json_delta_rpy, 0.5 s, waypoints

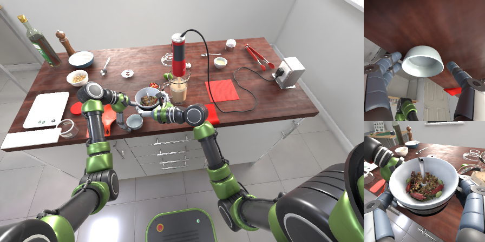R 576 54 156, 82 46 -35, 49 -87 0, 99, tips 0 -58 145, 12 58 147, -12 58 147. L 586 151 23, -27 -33 -91, 77 -64 0, 91, tips 0 55 146, 12 -53 147, -12 -54 147. Base. Head -9 56. Camera 105 -10 696, 55 -8 -83, -15 -99 0

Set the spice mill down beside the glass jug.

{"right": {"position": {"x": -4.9, "y": -12.9, "z": 0.4}, "rotation": {"roll": -0.1, "pitch": -0.4, "yaw": -0.5}, "grip": 0.67, "thumb": {"thumb_x": 0.0, "thumb_y": 28.5, "thumb_z": -0.7}, "index": {"index_x": 0.0, "index_y": -25.5, "index_z": 0.7}, "middle": {"middle_x": 0.0, "middle_y": -22.2, "middle_z": 0.9}}, "left": {"position": {"x": 14.9, "y": 19.2, "z": 38.0}, "rotation": {"roll": 0.5, "pitch": 0.0, "yaw": 0.5}, "grip": 0.73, "thumb": {"thumb_x": 0.0, "thumb_y": -0.1, "thumb_z": 0.1}, "index": {"index_x": 0.0, "index_y": -0.3, "index_z": 0.0}, "middle": {"middle_x": 0.0, "middle_y": -0.1, "middle_z": -0.5}}, "base": {"forward": 0.0, "left": -0.2, "turn_left": 0.0}}
